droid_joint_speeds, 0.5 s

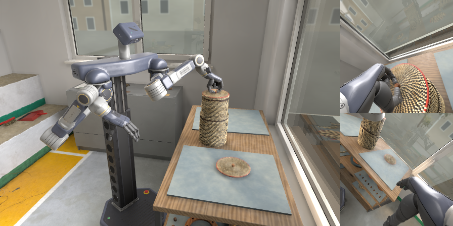R joints 82 64 -50 119 95 -99 -15, 361 -279 262, 2 3 -100, 71 70 3, 96, tips 15 -12 123, 21 106 124, 4 106 125, -13 107 122, -28 104 102. L joints -44 94 61 115 -96 -75 -16, 410 364 320, 3 5 -100, -50 -86 -6, 2, tips 18 -34 107, 18 -56 109, 6 -45 62, -10 -43 56, -22 -42 51. Torso joints 631. Base. Camera 1123 -783 752, -64 67 -39, 73 69 -1

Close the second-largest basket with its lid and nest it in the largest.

[0.00, 0.01, 0.01, 0.00, 0.01, 0.00, 0.01, 0.00, 0.000, 0.000, 0.000, 0.000, 0.000, 0.000, 0.000, 0.000, 0.000, 0.000, 0.000, 0.000, 0.000, 0.000, 0.000, -0.11, -0.40, 0.55, 0.20, 0.53, 0.31, 0.04, 1.00, 0.000, 0.000, 0.000, 0.000, 0.000, 0.000, 0.000, 0.000, 0.000, 0.000, 0.000, 0.000, 0.000, 0.000, 0.000, -0.002, 0.000, 0.000, 0.000]
